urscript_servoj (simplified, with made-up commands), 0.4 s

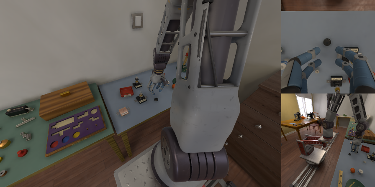R joints 28 21 127 0 32 -118, 680 -195 84, 0 0 -100, 0 100 0, 37, tips 18 -27 147, 18 26 147, -18 27 147, -18 -26 146. Torso joints 335. Base. Head -31 45. Camera 306 149 549, 61 -36 -71, -51 -86 0
servoj([0.4820, 0.3736, 2.2195, 0.0074, 0.5498, -2.0555])
rq_move(180)
set_thumb([0.018, -0.027, 0.147])
set_index([0.018, 0.026, 0.147])
set_middle([-0.018, 0.027, 0.147])
set_ring([-0.018, -0.026, 0.146])
set_torso([0.335])
set_base([0.000, 0.000, 0.0000])
set_head([-0.5338, 0.7859])

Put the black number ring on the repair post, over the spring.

servoj([0.4854, 0.4595, 2.2372, -0.0023, 0.4440, -2.0506])
rq_move(181)
set_index([0.018, 0.026, 0.146])
set_middle([-0.018, 0.027, 0.146])
set_head([-0.5351, 0.7838])
